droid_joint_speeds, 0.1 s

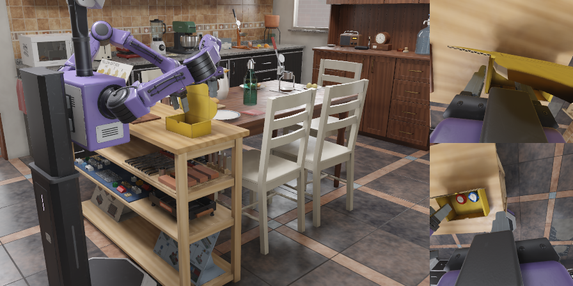R joints 128 44 68 94 -34 -103 79, 533 -188 211, 14 7 -99, 1 -100 -7, 0. L joints 141 6 35 94 -28 -56 66, 552 66 103, 25 0 -97, 0 -100 0, 66. Torso joints 671. Base. Camera -639 -1480 571, 64 70 -32, 74 -68 -1

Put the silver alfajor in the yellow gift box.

[0.01, 0.03, 0.00, 0.04, -0.01, 0.01, 0.01, 1.00, 0.25, 0.60, -0.32, 0.42, -0.17, -0.05, -0.29, 0.28, 0.003, 0.000, 0.000, 0.00]
